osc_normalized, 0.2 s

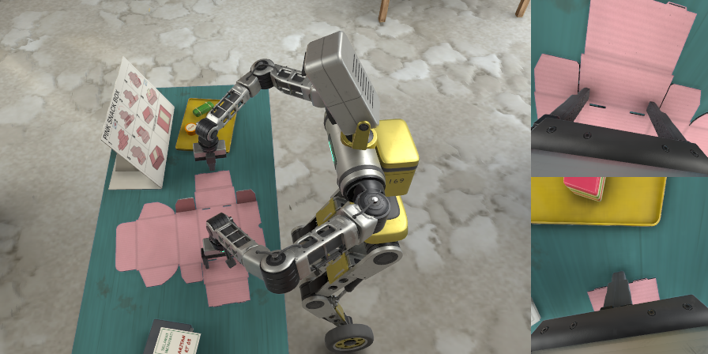R 480 -246 17, 1 -6 -100, -100 -6 -1, 0. L 453 151 15, 0 0 -100, 100 7 0, 101. Base. Camera 386 942 1422, -5 -62 -78, -100 10 -1

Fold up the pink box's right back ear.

[0.017, 0.018, -0.034, 0.001, -0.002, 0.007, 1.00, 0.000, 0.000, 0.000, 0.000, 0.000, 0.000, -0.84, 0.000, 0.000, 0.000]
